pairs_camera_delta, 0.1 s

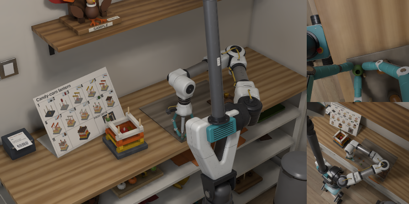R 144 166 2325, 0 82 57, 12 -56 82, 19, tips 0 -16 199, 14 8 200, -14 8 200. Base. Camera 1482, 0 -82 -57

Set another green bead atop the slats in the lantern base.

position x=+0 y=+0 z=+0 grip=-16 thumb thumb_x=+0 thumb_y=+3 thumb_z=+0 index index_x=-5 index_y=-3 index_z=-2 middle middle_x=+5 middle_y=-3 middle_z=-2 | base forward=+0 left=+0 turn_left=+0.0
